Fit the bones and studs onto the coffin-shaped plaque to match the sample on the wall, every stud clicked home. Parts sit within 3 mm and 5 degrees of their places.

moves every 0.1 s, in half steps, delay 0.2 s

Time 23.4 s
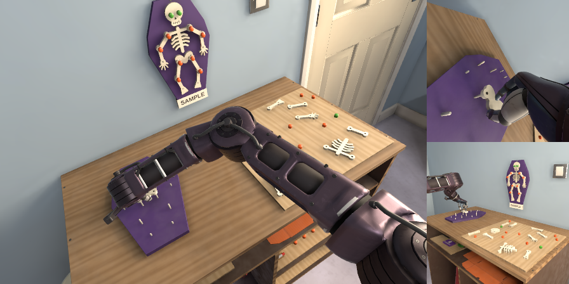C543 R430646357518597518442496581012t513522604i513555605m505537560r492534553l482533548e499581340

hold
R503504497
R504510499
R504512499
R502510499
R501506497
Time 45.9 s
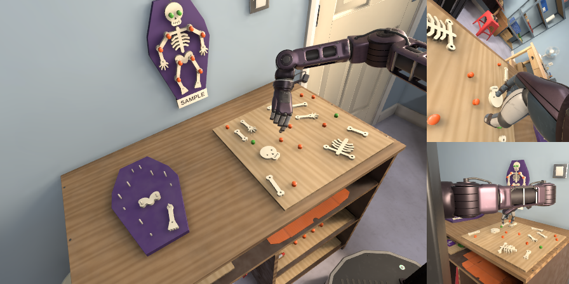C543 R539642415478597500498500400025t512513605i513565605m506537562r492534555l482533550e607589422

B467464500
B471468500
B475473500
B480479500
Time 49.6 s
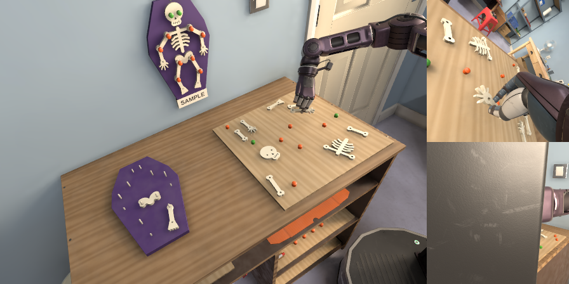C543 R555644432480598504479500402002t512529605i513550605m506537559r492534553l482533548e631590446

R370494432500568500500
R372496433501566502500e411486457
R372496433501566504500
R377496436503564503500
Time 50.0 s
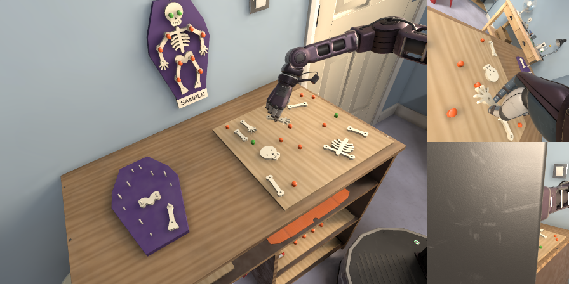C543 R533642422485598510443500418002t512529605i513550605m506537560r492534553l482533548e619589441

R395496445504554505500
R422496457504542505500
R455496476503526503500
R482498489
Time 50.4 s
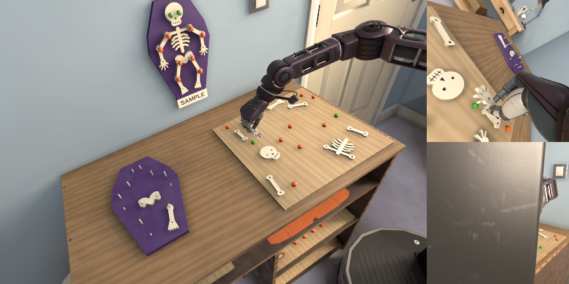C543 R511642411489598517416500446002t512529605i513550605m506537560r492534553l482533548e600586429

hold
R499500498501500502500
hold
hold
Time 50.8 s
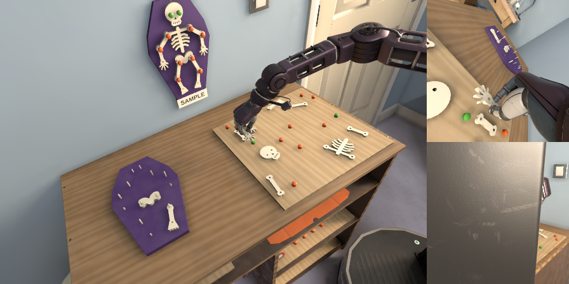C543 R507642409490598518412500453002t512529605i513550605m506537560r492534553l482533548e595585424

hold
B502501500
B507505500
B514510500
R499500496 B522515500
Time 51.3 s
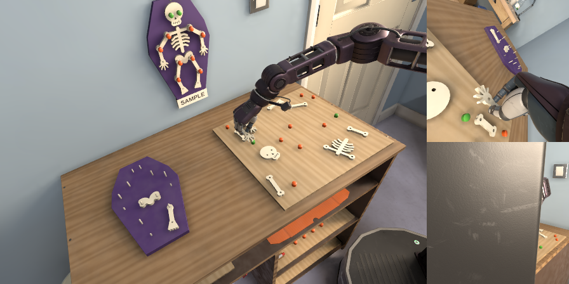C543 R507642409489598518412499453002t512529605i513550605m506537560r492534553l482533548e595585424

B530520500
B537525500
B542529501
B547532501
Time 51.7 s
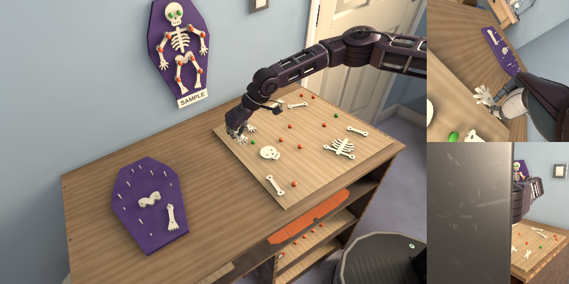C543 R498641404489598518412499453002t512529605i513550605m506537560r492534553l482533548e586585419

B552535501
B555537500
B558539500
B558540500
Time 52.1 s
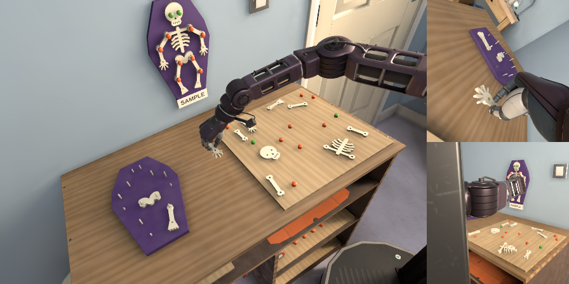C543 R477642393489598518412499452002t512529605i513550605m506537560r492534553l482533548e565585408

B558540501
B558540501
B557539501
B553536500
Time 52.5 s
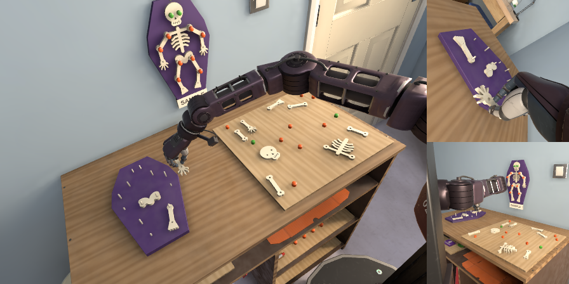C543 R447642376489598518412499452002t512529605i513550605m506537560r492534553l482533548e532585390

B549533500
B544530500
B538526501
B532522501
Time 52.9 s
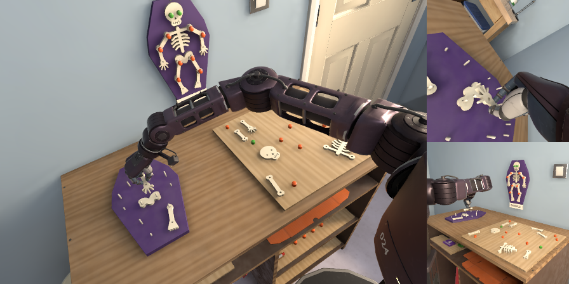C543 R425642365489598518412500452002t512529605i513550605m506537560r492534553l482533548e514585381

B525517500
B518512500
B510507500
hold
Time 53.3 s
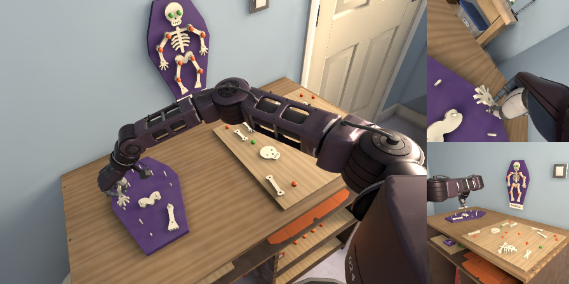C543 R410642357490598518412500452002t512529605i513550605m506537560r492534553l482533548e499585373

hold
hold
hold
hold
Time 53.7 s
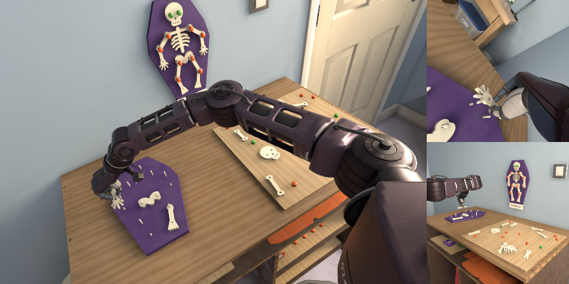C543 R408642355489598518412499452002t512529605i513550605m506537560r492534553l482533548e496585371

hold
hold
R506510500497502499500
R508522500495502497500
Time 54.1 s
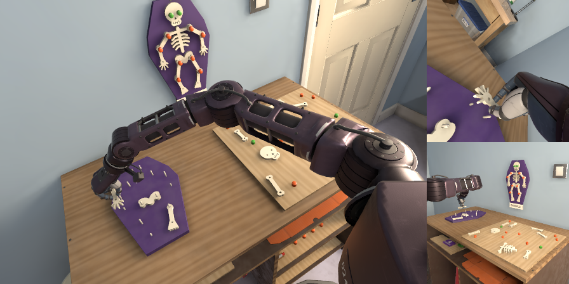C543 R408642355489598518412499452002t512529605i513550605m506537560r492534553l482533548e496585371

R508530500495502497500
R506526500
R504520499
R504512499500502500500
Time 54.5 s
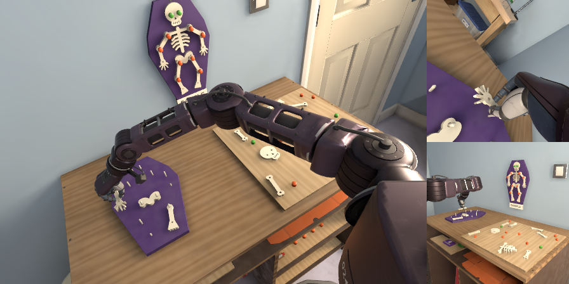C543 R409646355491598516412499453002t512529605i513550605m506537560r492534553l482533548e496588371

R501506497
hold
hold
hold
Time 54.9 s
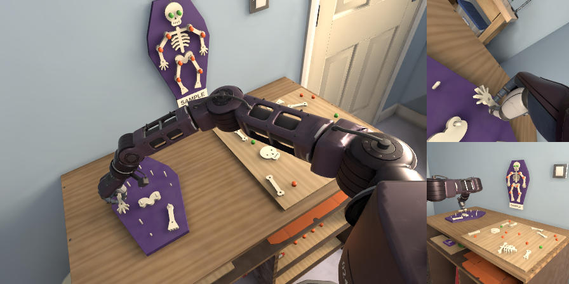C543 R409649355491598516411499454002t512529605i513550605m506537560r492534553l482533548e496589371

R503506497
R501514497
R501522497
R501520497498500501500t502503499
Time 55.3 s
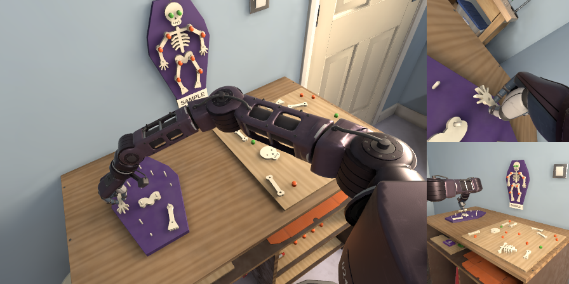C543 R409649355491598516411499454002t512529605i513550605m506537560r492534553l482533548e496589371

R501514497
R501506497
R501500497
hold
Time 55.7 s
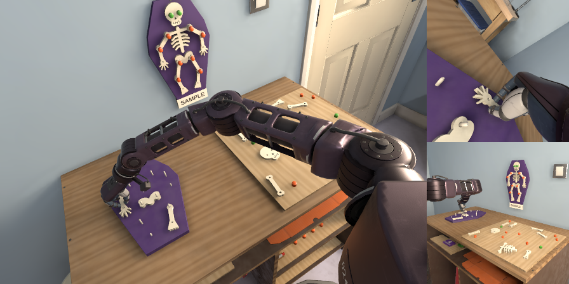C543 R409653355491599515411499454002t513529605i513550605m506537560r492534553l482533548e496592370

hold
hold
hold
R504498499
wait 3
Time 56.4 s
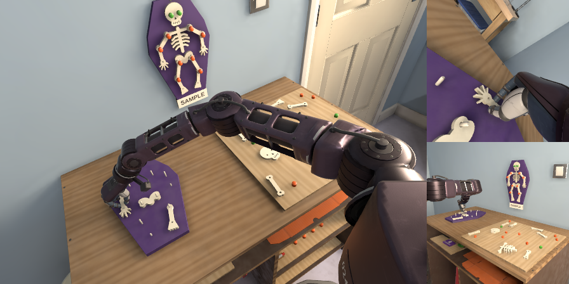C543 R409654355491599515411499454002t513529605i513550605m506537560r492534553l482533548e496592370

Rt500501500i500498500
Rt500499500i500499500
Rt500498500i500502500
Rt500496500i499504500
Rt500490500i499511499m500500501r500500501
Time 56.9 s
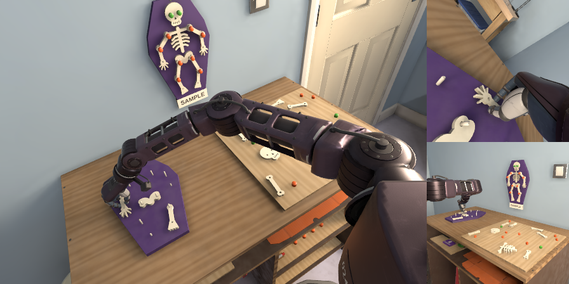C543 R409654355491599515411499454003t513528605i513551606m506537560r492534553l482533548e496592370

Rt500489500i500512500l500500501
Ri500508500m500500502r500500502
Rl500500501
Rl500500501
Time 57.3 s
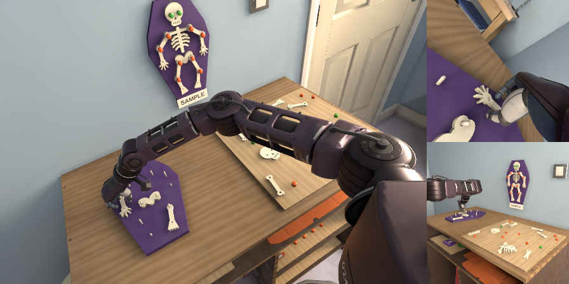C543 R409654355491599515411499454018t513519605i513561605m506537561r492534553l482533548e496592371

Rr500499501
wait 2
R503490497
R503474497
R504454501
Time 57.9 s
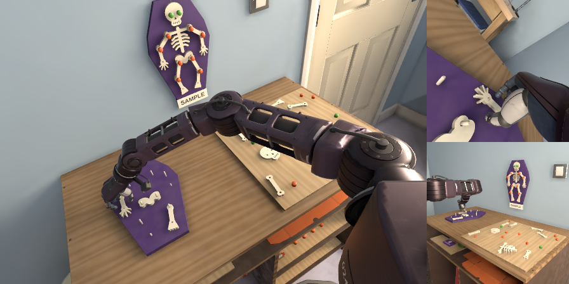C543 R409654355491599515411499454021t513516605i513563606m506537562r492533555l482533550e496592371

R509434503500502500500
R529430520498508501500e535456533
R563440547495518504500e569456560
R594462573491528505500e600470578
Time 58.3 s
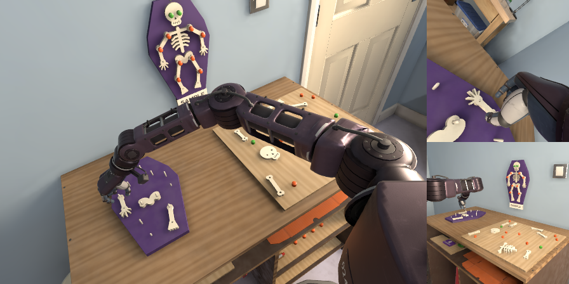C543 R410644356491599515411499455021t513516605i513563606m506537562r492533555l482533550e498588372

R610480585489532505500e619486578
R613492588491534505500
R613498586491534505500
R613500586490534503500
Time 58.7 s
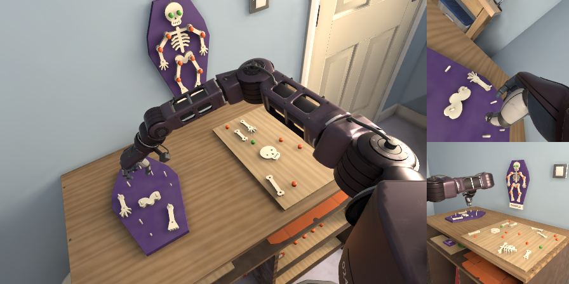C543 R428637370490599511404493472021t513516605i513563606m506537562r492533555l482533550e515581385

R613500588489534504500
R613500588489534504500
R613500588490534503500
R613500588490534501500
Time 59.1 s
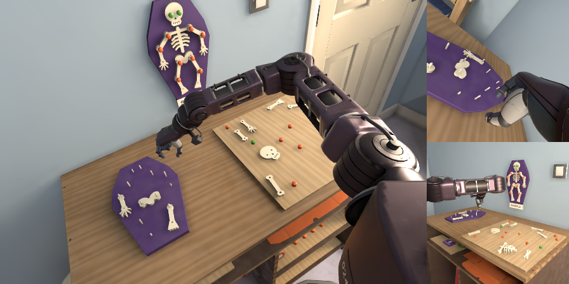C543 R450637387488599507401488495021t513516605i513563606m506537562r492533555l482533550e540585395

R612500589490534501500
R611500587488534502500
R611500587488534502500e595532476
R609500587490534501500e586528473
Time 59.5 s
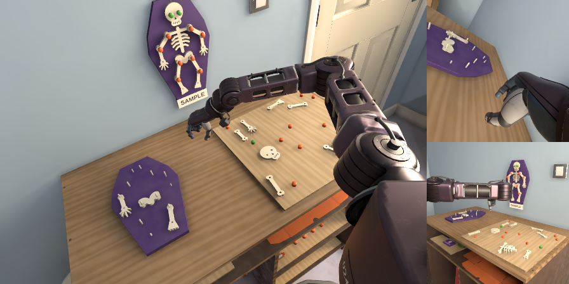C543 R472637405487599502403487519021t513516605i513563606m506537562r492533555l482533550e564590395

R609500587490534501500e571522473
R609500587490534501500e564518471
R609500587490534501500e554518473
R609500587489534499500
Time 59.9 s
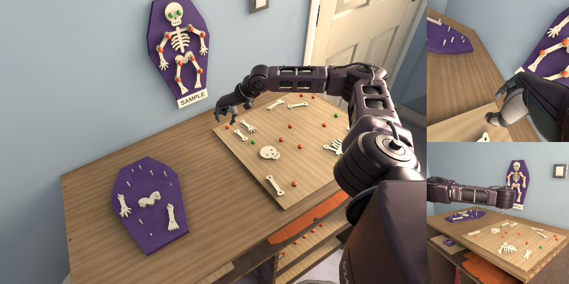C543 R494637422486599498410488542021t513516605i513563606m506537562r492533555l482533550e582596390

R609500587489534499500
R609500587489534499500
R609500587489534497500
R607506586489534497500
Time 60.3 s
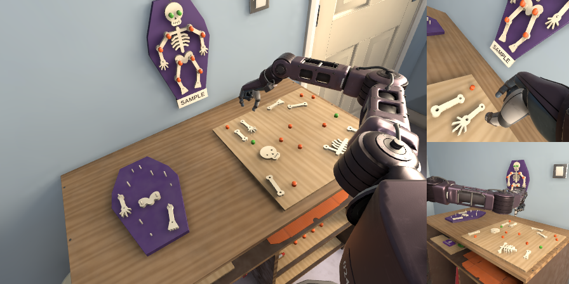C543 R516637440484598493422492562021t513516605i513563606m506537562r492533555l482533550e591598385

R604516585489534497500e485508507
R587532571493528498500
R559546549495518497500
R529544525499510496500
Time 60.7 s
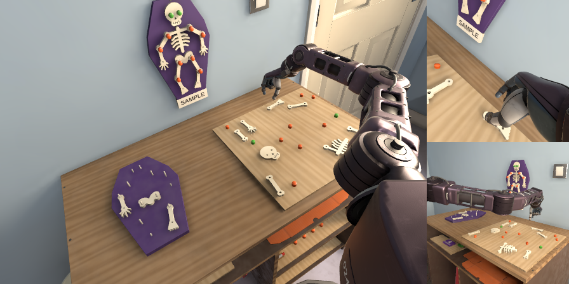C543 R537640456482598489438498579021t513516605i513563606m506537562r492533555l482533550e592598384

R509526508
R500510500
hold
R497500499500500500500
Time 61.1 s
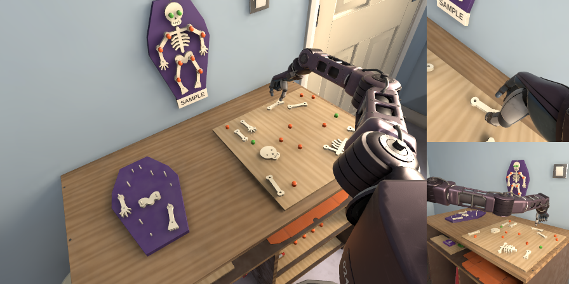C543 R543647461483598488443500582021t513516605i513563606m506537562r492533555l482533550e589601386

hold
hold
hold
hold
R495498497
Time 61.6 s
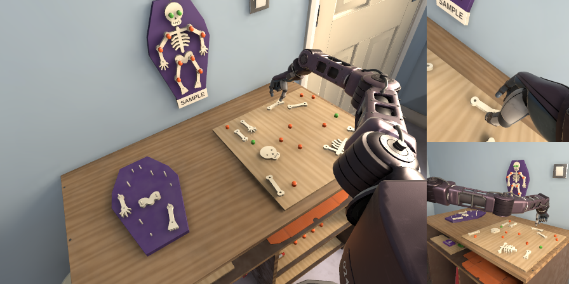C543 R543647461483598488443500582021t513516605i513563606m506537562r492533555l482533550e588601386

R492498496
hold
R497498497
hold
hold
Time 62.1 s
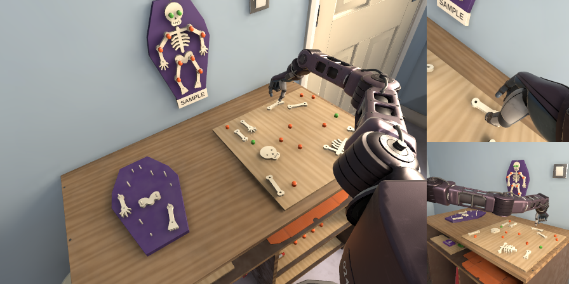C543 R542647461483598488443500582021t513516605i513563606m506537562r492533555l482533550e588601386

R500512500500502500500t500505500i500494500
R498526501
R498538501500502500500t500505500i500493500
R497540499t500504500i500493500
R499528498t500504500i501493500
R499512498t500504500i501493500
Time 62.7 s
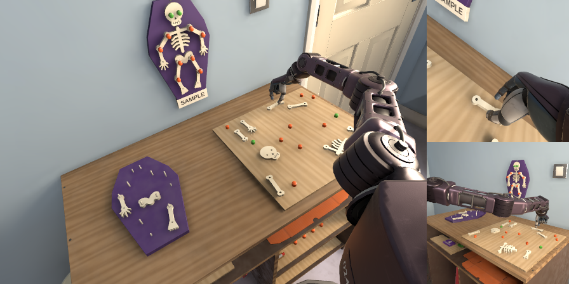C543 R542651462483598488444500583014t513521605i513557606m506537562r492533555l482533550e587603386

Rt500504500i501493500
R497500497t500505500i501493500
Rt500505500i501493499
Rt500503499i501495498
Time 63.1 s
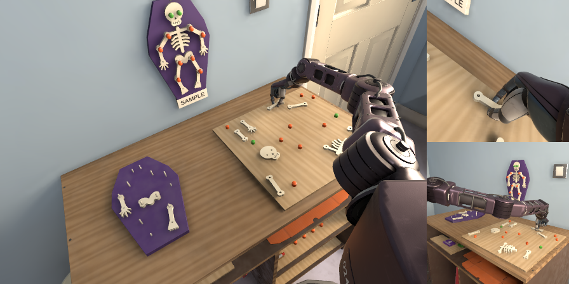C543 R543655462483598488444500583005t513525605i514548606m506537562r492533555l482533550e586604386

Rt500504499i500495498m500500499r500501498l501500499
Rt500504498m500500498r500500498l501500498
Rm500500497r500500498
Rr500500498
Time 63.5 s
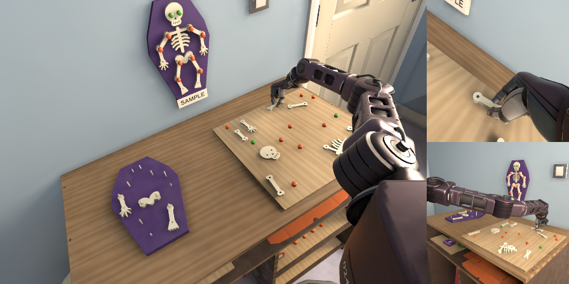C543 R542655462483598488444500583004t513525605i514547606m506537562r492534555l482533549e586604386

hold
hold
R499486498i501496499l500500499
R499472496500502500500
R499458490502510499500t501503500i501497499
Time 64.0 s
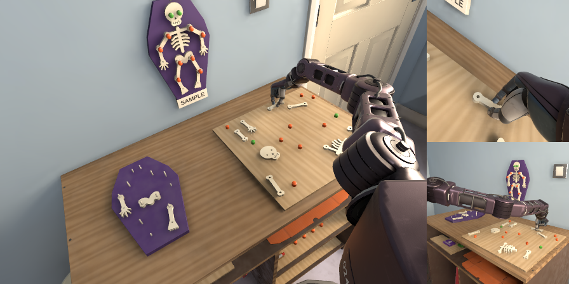C543 R542655462483598488444500583004t512525604i513547606m506537559r492534552l483533548e586604386

R503454482501522497500
R507458469500542494500i500497499l500500501
R507470456500558494500
R507480448501570496500m500500501r499500501e548462472
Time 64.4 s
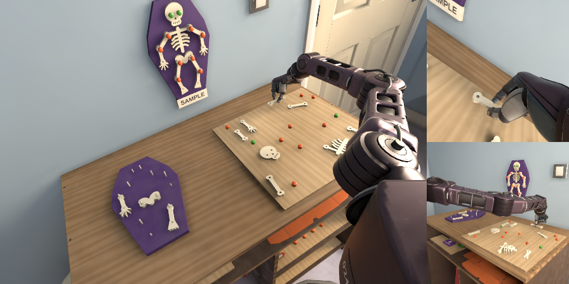C543 R543648460483598490453500588005t513525605i514547606m506537559r492534552l482533547e591601385

R507486448501572497500e531482480
R505490450501574497500e515494489
R507492450502574499500e505498496
R507492450503576501500e495476506
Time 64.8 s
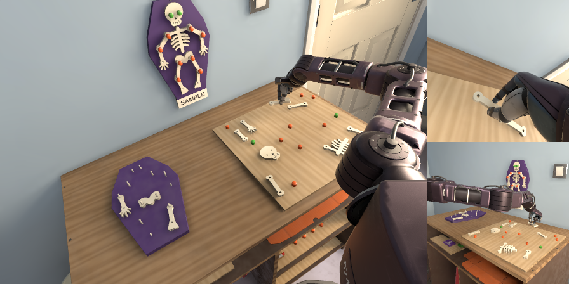C543 R545644451484599499497501600004t513525605i513547606m506537560r491534553l482533548e600593379

R509492449503576503500e486454515
R507492450501572504500e474442518
R506494452501570504500e469432520
R506496460499558504500e462432520
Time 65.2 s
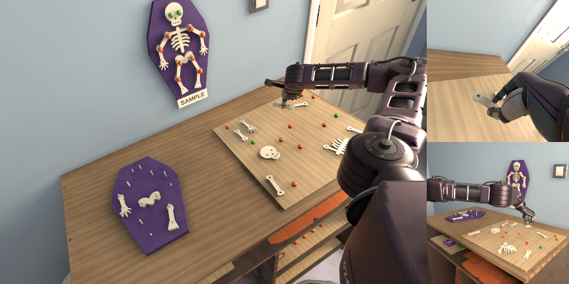C543 R547642440484598511550499586004t513525605i513547606m506537560r491534553l482533548e600586380

R503498470499542504500e465440515
R500498481499524503500e474458510
Re485474505
R499500496500504500500
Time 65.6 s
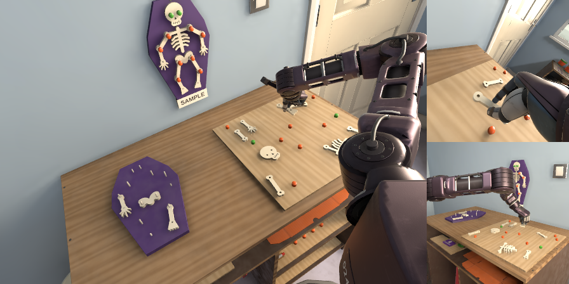C543 R548641435485598516573500568004t513525605i513547606m506537560r491534553l482533548e595576383

hold
R499498498
hold
hold
